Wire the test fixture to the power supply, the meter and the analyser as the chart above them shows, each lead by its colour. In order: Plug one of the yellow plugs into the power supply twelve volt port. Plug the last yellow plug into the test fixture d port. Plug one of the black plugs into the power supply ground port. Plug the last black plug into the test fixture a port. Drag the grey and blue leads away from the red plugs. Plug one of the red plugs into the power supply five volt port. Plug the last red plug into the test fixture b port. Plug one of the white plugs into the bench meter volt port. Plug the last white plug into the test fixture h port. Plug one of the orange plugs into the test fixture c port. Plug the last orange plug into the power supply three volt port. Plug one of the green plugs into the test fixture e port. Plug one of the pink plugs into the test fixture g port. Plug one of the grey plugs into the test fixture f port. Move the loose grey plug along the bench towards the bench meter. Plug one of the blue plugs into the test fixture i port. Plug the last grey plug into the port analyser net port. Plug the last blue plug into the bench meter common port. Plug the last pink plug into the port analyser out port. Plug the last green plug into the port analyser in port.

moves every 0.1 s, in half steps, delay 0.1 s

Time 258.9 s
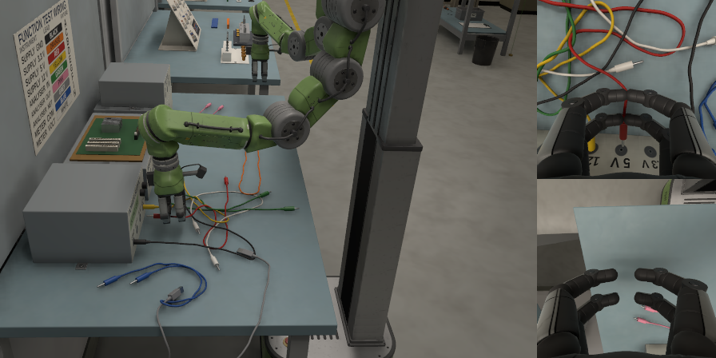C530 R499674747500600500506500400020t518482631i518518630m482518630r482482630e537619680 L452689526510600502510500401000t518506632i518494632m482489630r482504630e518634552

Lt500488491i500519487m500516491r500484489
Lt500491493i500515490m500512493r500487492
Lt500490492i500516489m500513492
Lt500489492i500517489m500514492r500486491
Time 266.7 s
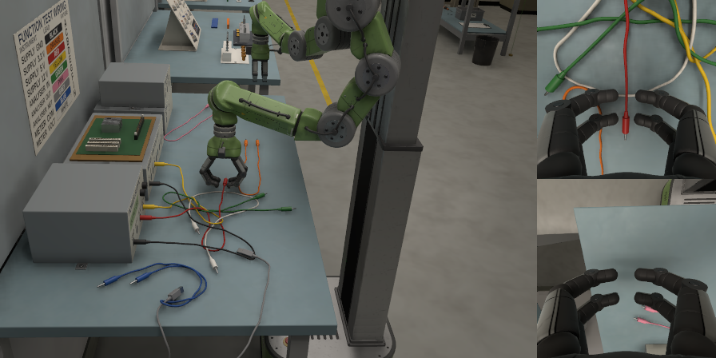C530 R499674747500600500506500400020t518482631i518518630m482518630r482482630e537619680 L478696577500599485400501504020t518518630i518482630m482481630r482519631e552638564

L503522499
L501508498
Lm500500501
hold
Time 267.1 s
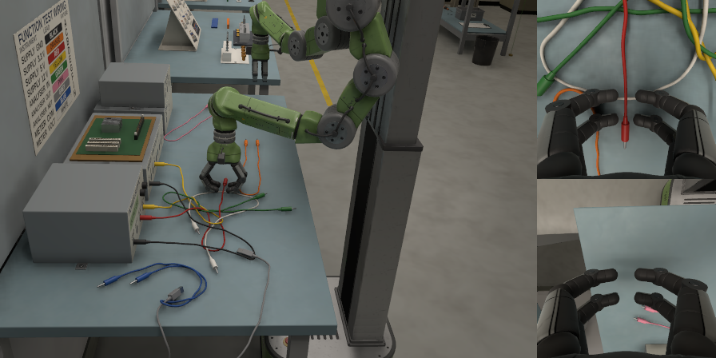C530 R499674747500600500506500400020t518482631i518518630m482518630r482482630e537619680 L478698577499599486400500505020t518518630i518482630m482482629r482517629e552639564

Lt500496500i500503500m500502501r500498501
Lt500495500i500505500m500504501r500496501
hold
Lt500497500i500505500m500504501r500496501
Lt500497500i500505500m500504501r500497501
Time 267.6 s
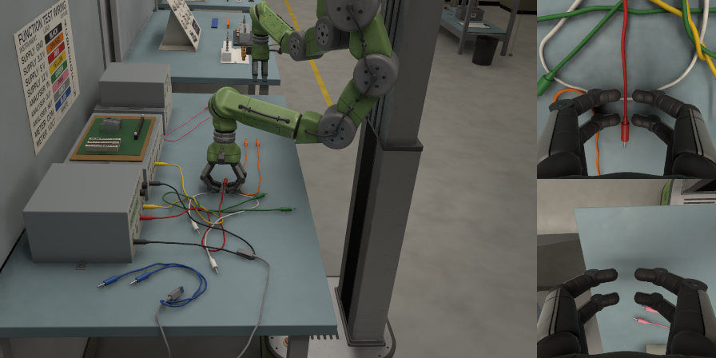C530 R499674747500600500506500400020t518482631i518518630m482518630r482482630e537619680 L478698577499599486400500505011t518513630i518486630m482486629r482514629e552639564

Li500505500r500497501
Lt500497500i500505500m500504501r500497501
Lt500497500i500505500r500497501
Lt500496500i500505500m500504501r500496501
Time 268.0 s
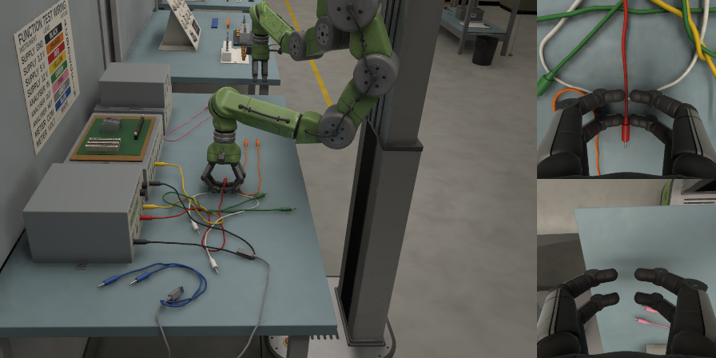C530 R499674747500600500506500400020t518482631i518518630m482518630r482482630e537619680 L478698577499599486400500505003t518510630i518492631m482489629r482511629e552639564

Lt500496500i500505500m500498501r500501501
L504504498t500496500i500505500r500502501
L504502498t500495499i500506499
L504500498t500496496i500507495m500505498r500495498
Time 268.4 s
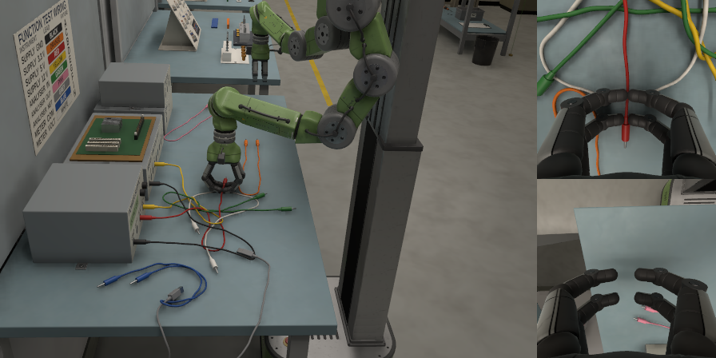C530 R499674747500600500506500400020t518482631i518518630m482518630r482482630e537619680 L478698577499599486400500505000t518508632i518494632m482489630r482510630e552639564

L502498497t500487490i500519485m500517490r500483490
L502496497t500480483i500529474m500527480r500473480
L501494498t500478481i500531470m500528476r500472476
L503494499m500528477r500472477
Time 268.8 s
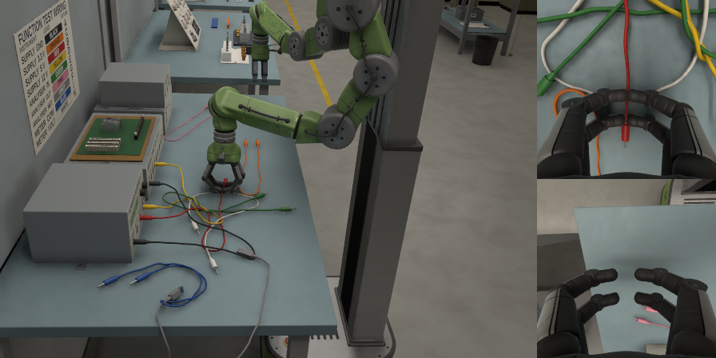C530 R499674747500600500506500400020t518482631i518518630m482518630r482482630e537619680 L478698577500599485400501505000t518507631i518494632m482492629r482508629e552639564

L503484499504500500500r500473478
L501472498512500500500
L501468498519500499500i500532470
L502472497523500500500
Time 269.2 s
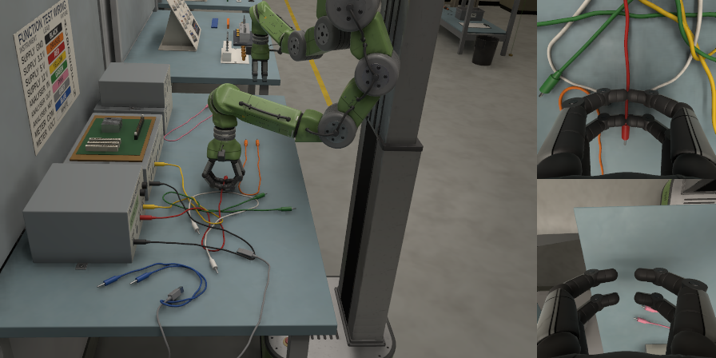C530 R499674747500600500506500400020t518482631i518518630m482518630r482482630e537619680 L478694577500600490400500505000t518507631i518494632m482492628r482507628e553638564

L502482497517500498500
L501494498507500500500t500478481r500473478
hold
L501500498
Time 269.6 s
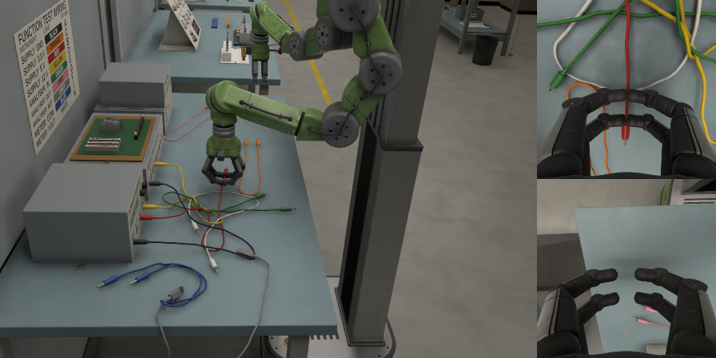C530 R499674747500600500506500400020t518482631i518518630m482518630r482482630e537619680 L478691577500600500400500505000t518507631i518494632m482492628r482507628e553637564

hold
L501492498500496500500
L498476499500488500500
L490472497499470502500
